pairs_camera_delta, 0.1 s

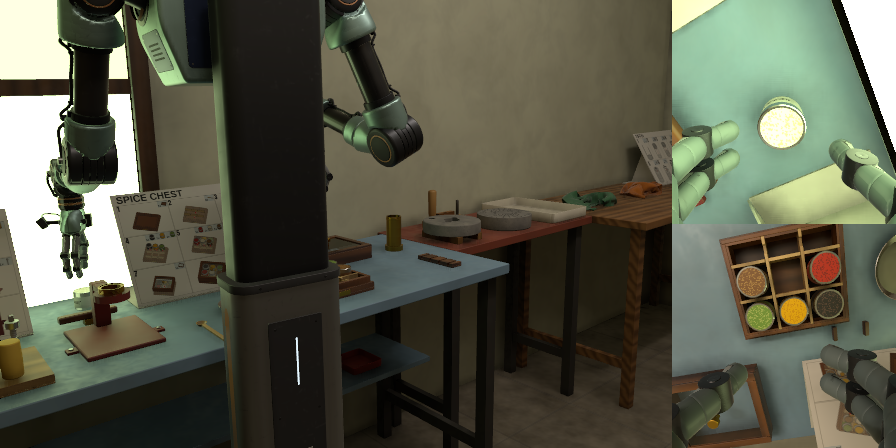R -69 -76 1600, 3 98 20, -87 13 -49, 53, tips 0 -36 146, 12 35 147, -12 35 147. L -632 106 1489, 3 98 20, -12 -19 97, 66, tips 0 42 146, 12 -41 147, -12 -41 147. Base. Camera 486, -3 -98 -20

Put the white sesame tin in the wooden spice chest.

R: position x=+0 y=+0 z=+0 grip=+1 thumb thumb_x=+0 thumb_y=+0 thumb_z=+0 index index_x=+0 index_y=+0 index_z=+0 middle middle_x=+0 middle_y=+0 middle_z=+0 | L: position x=+2 y=+11 z=+2 grip=+1 thumb thumb_x=+0 thumb_y=+0 thumb_z=+0 index index_x=+0 index_y=-1 index_z=+0
